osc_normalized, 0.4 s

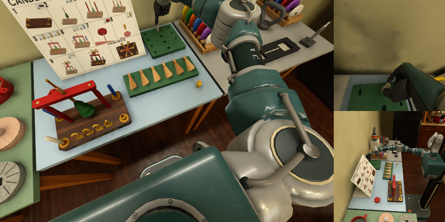R 793 -268 896, 9 19 -98, 88 -48 -1, 7, tips 15 31 125, 16 63 125, 7 44 74, -9 40 66, -21 39 59. Base. Camera 110 -28 1326, 38 -16 -91, -40 -92 0

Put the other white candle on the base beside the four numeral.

[-0.001, 0.001, -0.015, 0.000, 0.000, 0.000, 0.94, 0.001, 0.010, -0.006, 0.001, -0.005, -0.004, 0.000, 0.000, 0.000, 0.000, 0.000, -0.007, 0.000, 0.000, 0.000, 0.000, 0.000, 0.000]
